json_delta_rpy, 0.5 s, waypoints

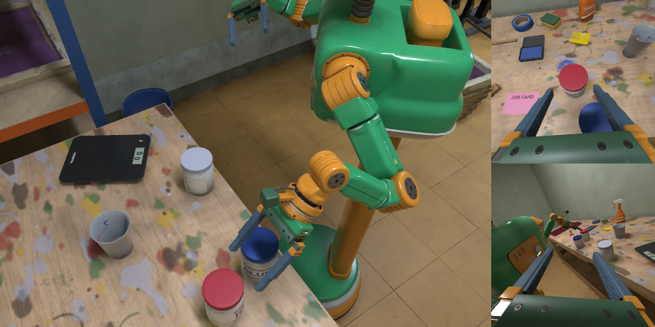R 303 -79 272, -20 97 -14, 89 12 -44, 80. L 211 483 142, 50 44 -74, 65 -76 0, 80. Camera 160 806 791, 11 -65 -75, -99 -17 0

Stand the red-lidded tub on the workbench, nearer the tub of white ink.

{"right": {"position": {"x": -0.4, "y": 0.0, "z": 0.0}, "rotation": {"roll": 0.1, "pitch": -0.1, "yaw": 0.0}}, "left": {"position": {"x": 20.5, "y": 14.9, "z": -40.4}, "rotation": {"roll": 0.4, "pitch": 0.6, "yaw": 1.0}}}
